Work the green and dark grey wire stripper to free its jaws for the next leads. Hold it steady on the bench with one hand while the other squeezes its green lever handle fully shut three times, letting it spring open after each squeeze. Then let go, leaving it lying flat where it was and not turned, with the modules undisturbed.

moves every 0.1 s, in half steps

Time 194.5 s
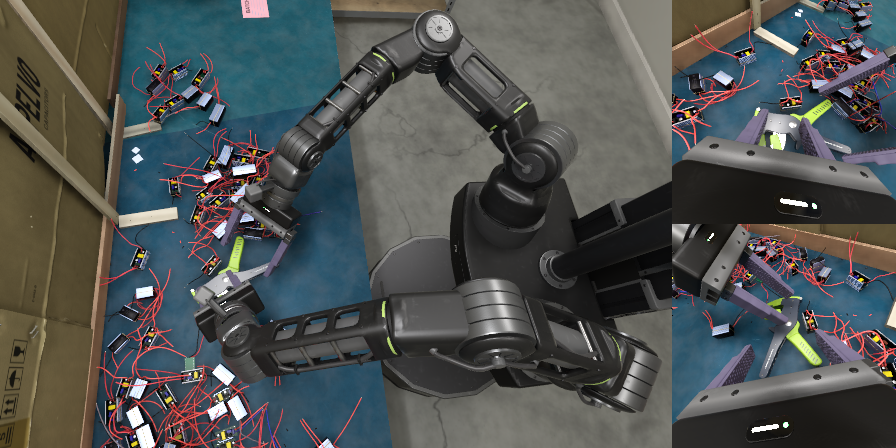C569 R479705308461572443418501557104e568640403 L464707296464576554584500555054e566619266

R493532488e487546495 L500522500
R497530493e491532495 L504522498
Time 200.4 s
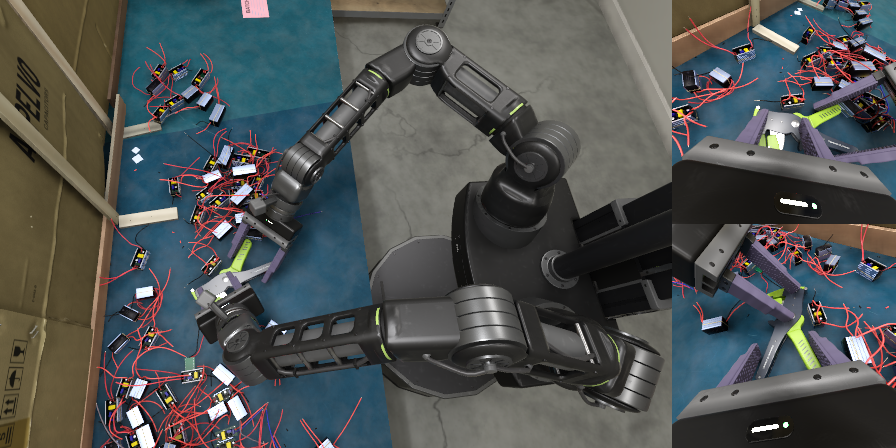C569 R480713306460572443418499557079e566647402 L464710296463574556584500555054e564621265

R511502491499500498500e499492498
R508502493497500499477e499494498
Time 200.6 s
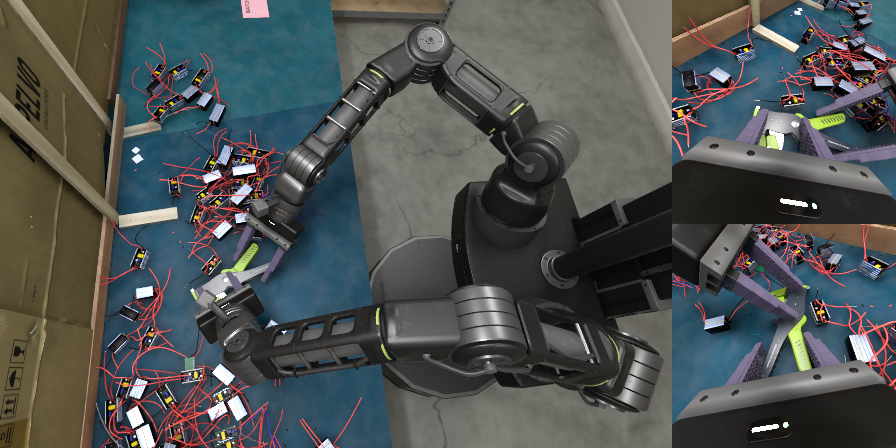C569 R482713305460572443418500557064e566646402 L464710296463574556584500555054e564621265

hold
R501502497499496498540
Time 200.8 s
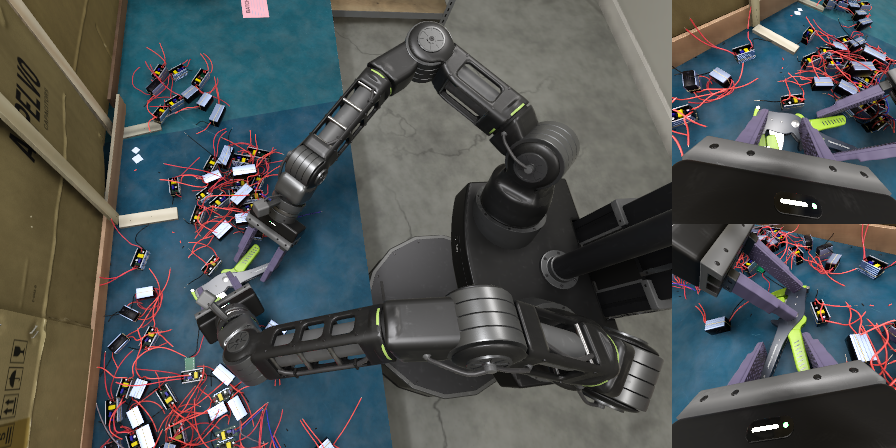C569 R481713305460572443419500558063e567645402 L464710296463574556584500555054e564622265

hold
hold
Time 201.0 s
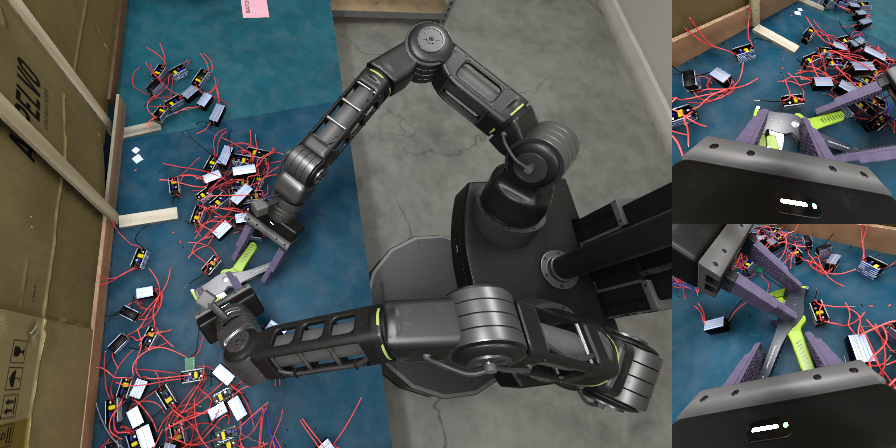C569 R481713305460572443418500557078e566645402 L464710296463574556584500555054e564622265

R504502494
hold
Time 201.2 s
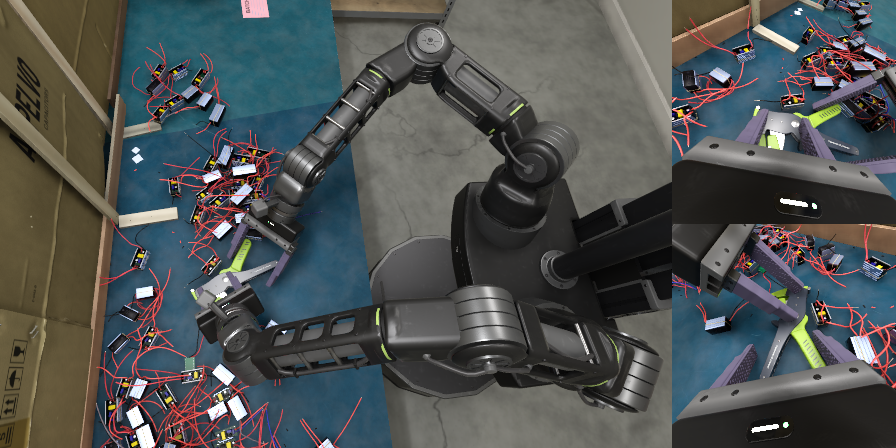C569 R481713305460572442417500556102e566646402 L464710296463574556584500555054e564621265

hold
R501502502
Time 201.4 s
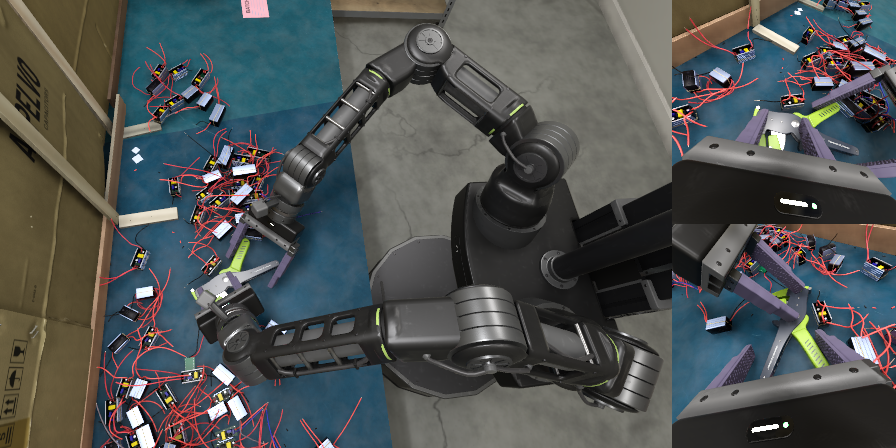C569 R481713305461572442417500556104e566646402 L464710296463574556584500555054e564622265

R495502504
R490502506500502500500
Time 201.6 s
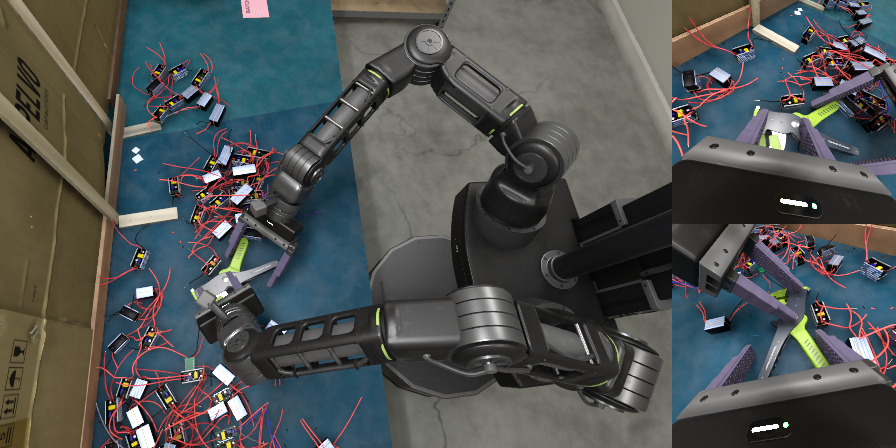C569 R480713305461571442417500556104e566646402 L464710296463574556584500555054e564622265

R488502507e497512499
R488502507e497516499
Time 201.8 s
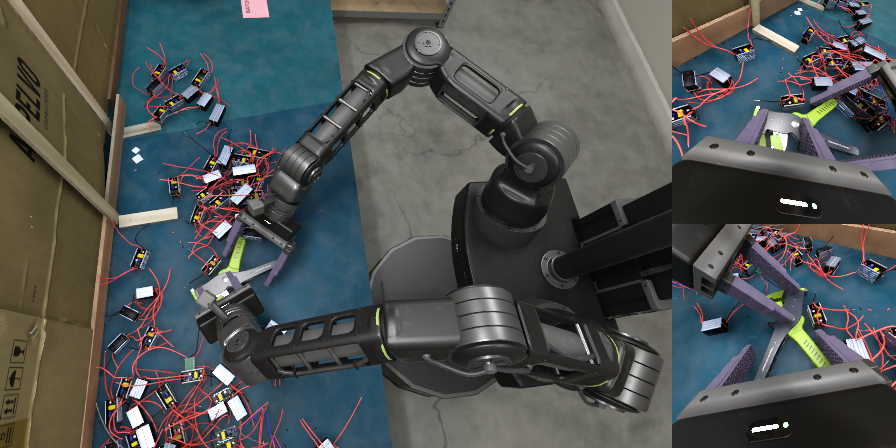C569 R479713306460571442417500556104e566647402 L464710296463574556584500555054e564621265

R491502506
R495502504
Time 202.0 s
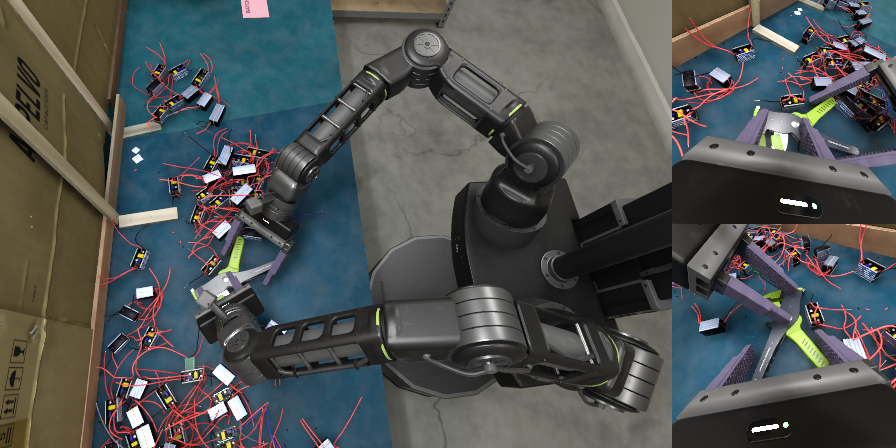C569 R478713306460571442418500557103e566649402 L464710296463574556584500555054e564621265

R496500502
hold
hold
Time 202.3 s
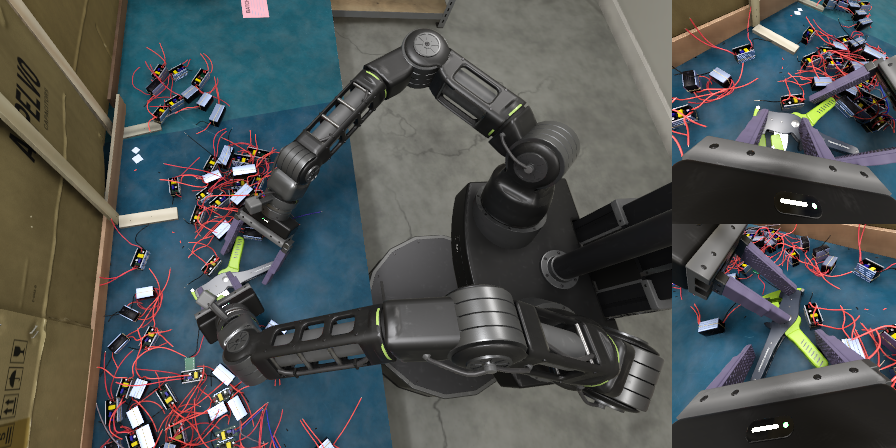C569 R478713306460571442418500557103e566649402 L464710296463574556584500555054e564621265

hold
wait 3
R498488501 L506528500
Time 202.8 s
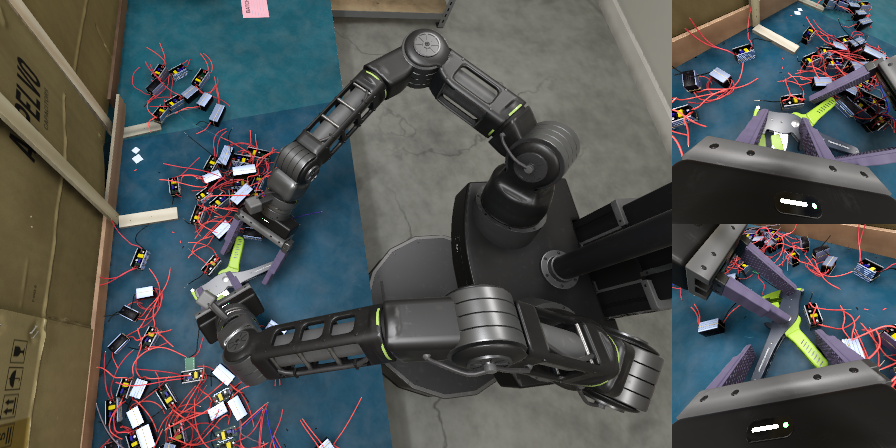C569 R478713307460572442418500557103e566649402 L464710296463574556584500555054e564621265

R502472504 L507508497
R510448513 L513470488e515474509
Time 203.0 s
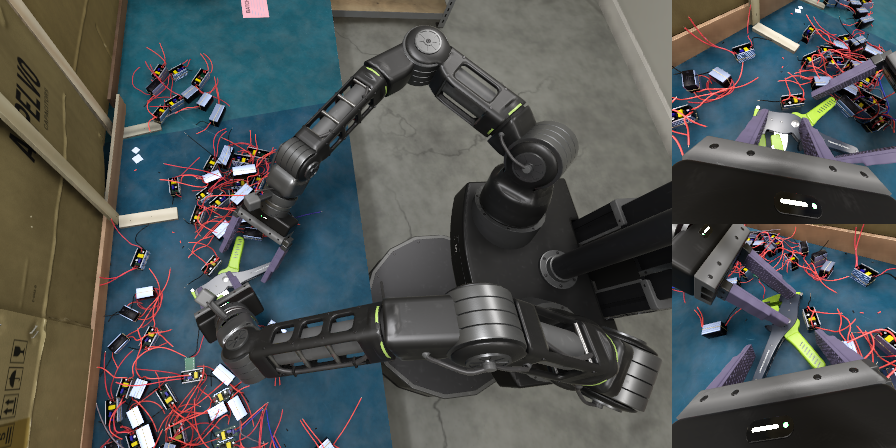C569 R478709307460572442418500557103e566647402 L465709296464575555584500555054e564621265

R520428527500500500507 L520430475497498499516e525452503
R528422543 L525404462e533438491
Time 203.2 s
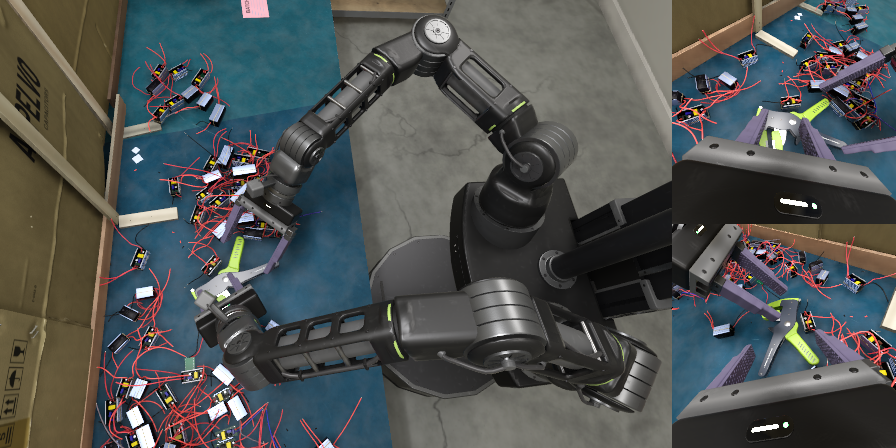C569 R480700311460571442418500557103e569643405 L467700293463575554583500555054e567615266

R532428552 L533412448500500500533e531442481
R533436555 L536422435
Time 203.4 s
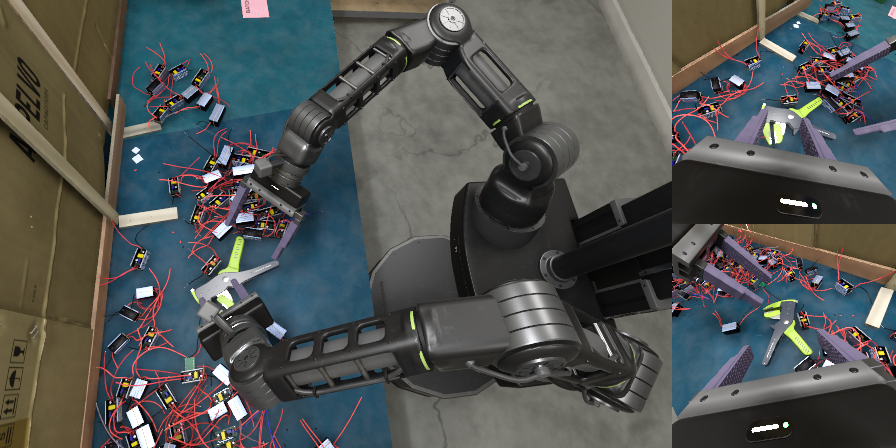C569 R484692317460571443418500557110e575639409 L470690286463575555583500556060e571608264

R534442557e548484532 L537430431500502500540
R527458545e538494525 L529450445499502498540
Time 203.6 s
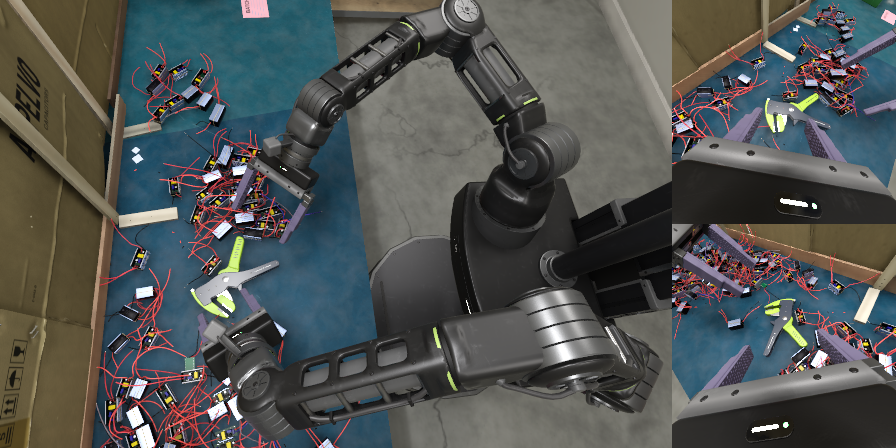C569 R487686324460571443418500557110e581637413 L474683279463575555583501555078e576602260

R518474529e523498514 L522470463499500498536
R510488513e509500505 L512488482
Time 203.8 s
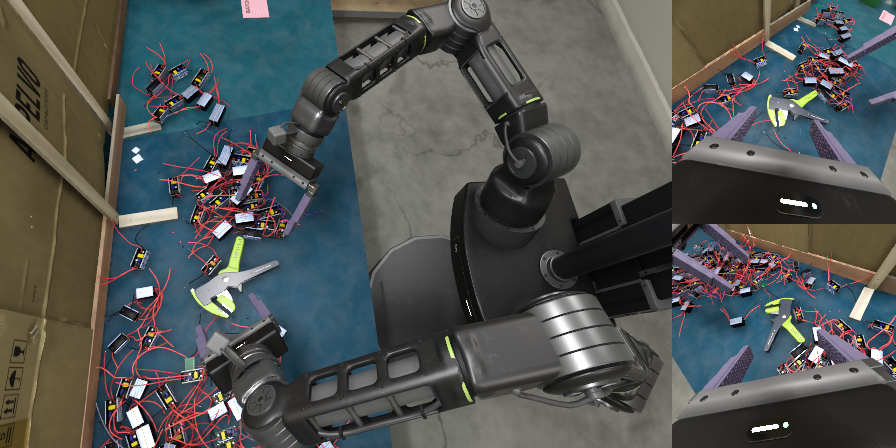C569 R489684326460571442418500557110e584636415 L476681276463576554583500556096e577600259

R503496503e500500500 L504496494
Re495504498
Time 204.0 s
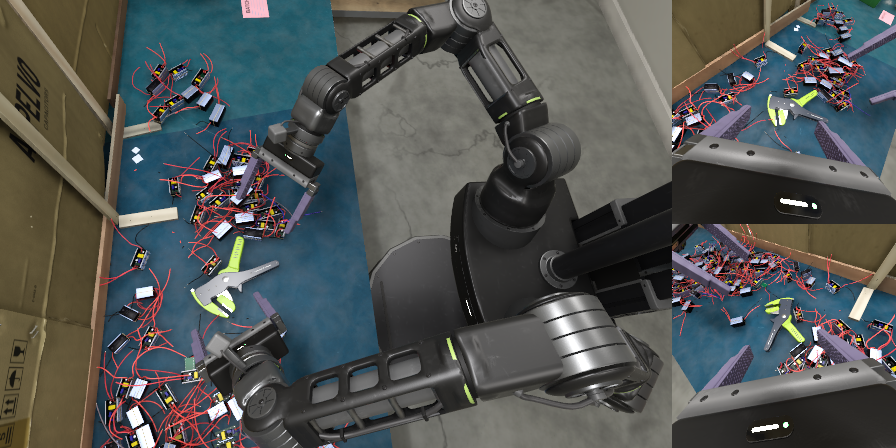C569 R489684327460572442418500557110e584636416 L476681276464576554583500555110e578599258

hold
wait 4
R504498498
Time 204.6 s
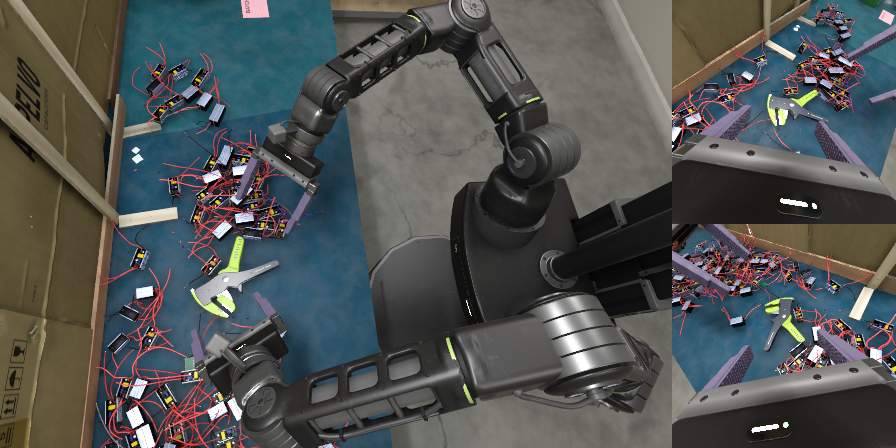C569 R489684327460572442418500557110e584636416 L476681276464576554583500555110e578599258

hold
R504498498
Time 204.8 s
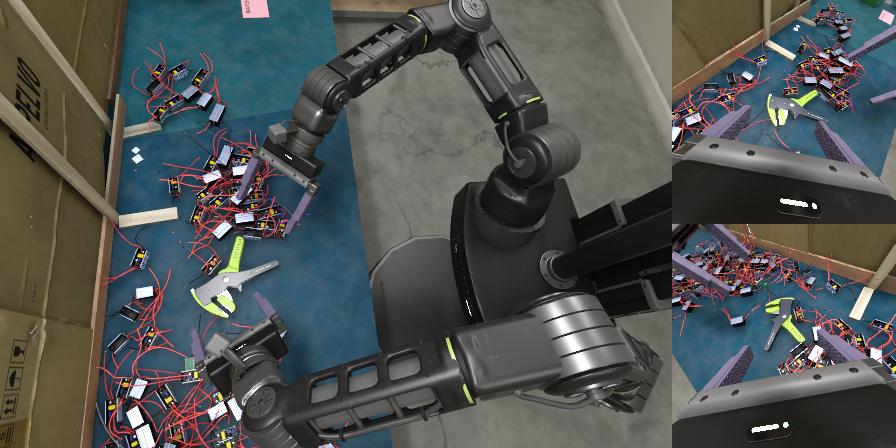C569 R489684327460571442418500557110e584636416 L476681276464576554583500555110e578599258

hold
hold
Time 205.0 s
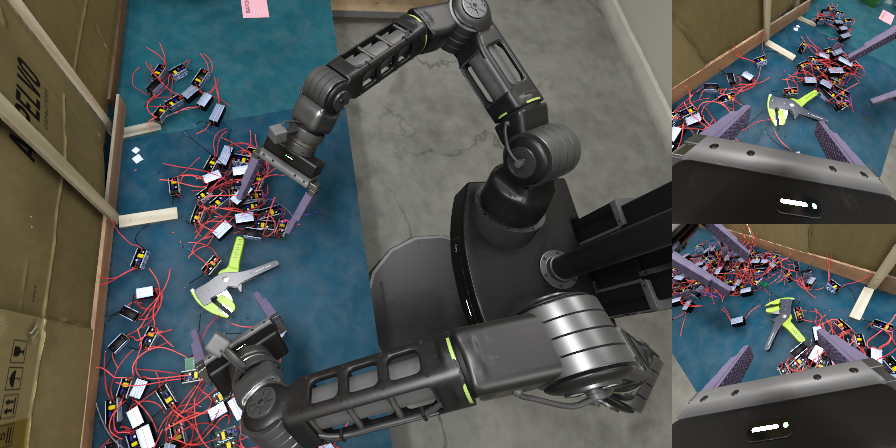C569 R489684327460571442418500557110e584636416 L476681276464576554583500555110e578599258

hold
hold
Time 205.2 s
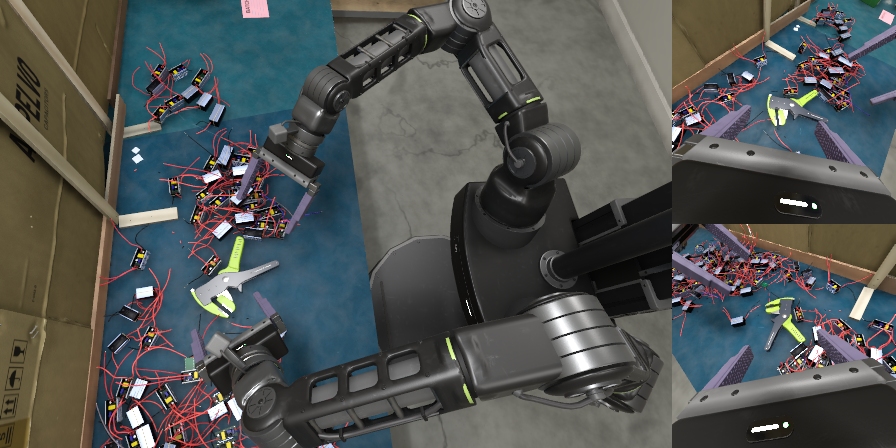C569 R489684327460571442418500557110e584636416 L476681276464576554583500555110e578599258

hold
hold
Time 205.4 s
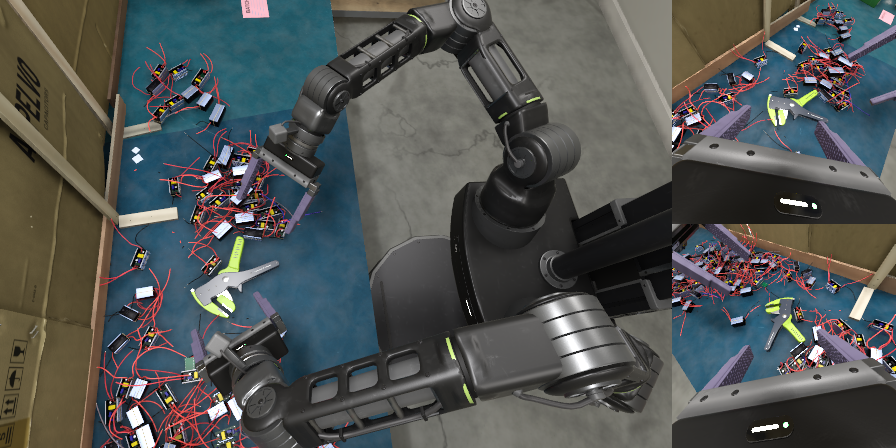C569 R489684327460571442418500557110e584636416 L476681276464576554583500555110e578599258

hold
hold
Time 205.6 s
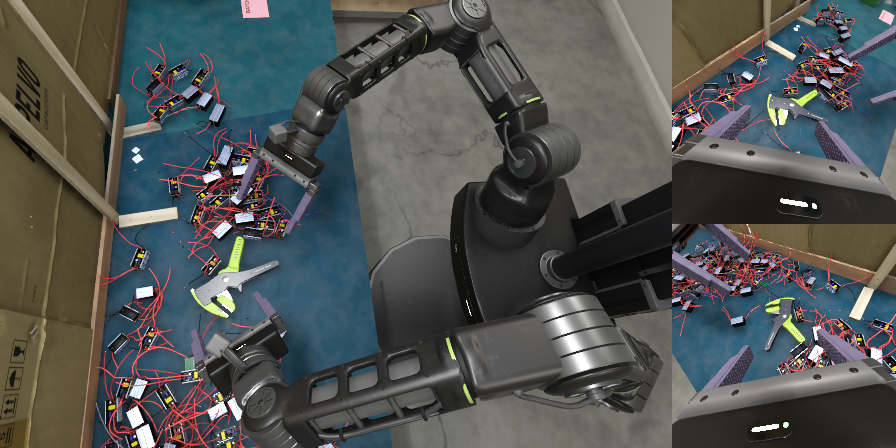C569 R489684327460571442418500557110e584636416 L476681276464576554583500555110e578599258

done
